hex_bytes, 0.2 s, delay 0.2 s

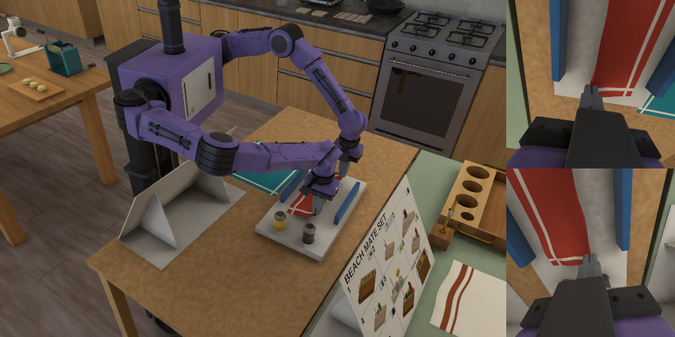R 208 851 888, 0 100 0, 85 0 -52, 2. L 323 850 1073, 0 100 0, -85 0 53, 1. Base. Camera 1724, 0 61 79, 100 0 0

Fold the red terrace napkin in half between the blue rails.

80483986A80E7FD81ABCA8017C786C7F08017FEBAE800800800
